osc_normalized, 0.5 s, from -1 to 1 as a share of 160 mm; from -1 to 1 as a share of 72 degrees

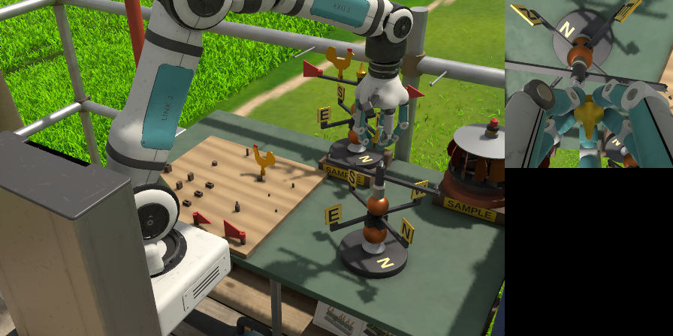R 538 -229 317, 0 1 -100, 73 69 0, 23, tips 0 -19 147, 18 -6 147, 11 16 147, -12 16 147, -19 -6 147. Base. Camera -421 -590 901, 68 49 -54, 56 -83 -5

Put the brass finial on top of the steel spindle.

[0.001, -0.087, -0.138, -0.001, 0.000, 0.016, 0.90, 0.000, 0.000, 0.000, 0.000, 0.000, 0.000, 0.000, 0.000, 0.000, 0.000, 0.000, 0.000, 0.000, 0.000, 0.000, 0.000, 0.000, 0.000]
